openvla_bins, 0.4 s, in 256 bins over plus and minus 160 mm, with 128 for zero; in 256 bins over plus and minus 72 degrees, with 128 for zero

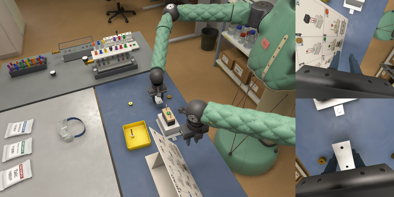R 66 10 1399, 7 68 73, -94 29 -18, 43. L 194 188 940, 6 68 73, 94 -28 18, 29. Camera 1863, -6 -68 -73

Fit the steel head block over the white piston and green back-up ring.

125 83 75 128 128 128 75 129 128 128 128 128 128 66
